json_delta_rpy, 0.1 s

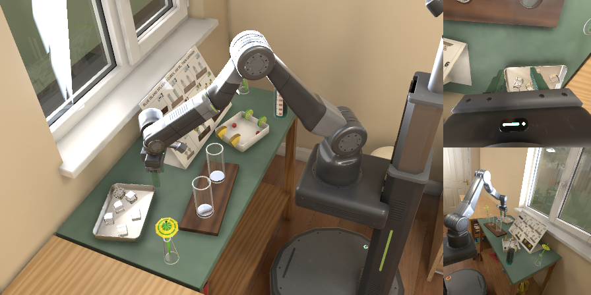R 583 287 133, 7 1 -100, -32 95 -1, 56. Base. Camera -104 1158 1220, 34 -66 -67, -91 -41 -6

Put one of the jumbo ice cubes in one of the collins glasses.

{"arm": {"position": {"x": 11.5, "y": 19.4, "z": -8.3}, "rotation": {"roll": 0.0, "pitch": 0.8, "yaw": 0.8}, "grip": 0.45}}
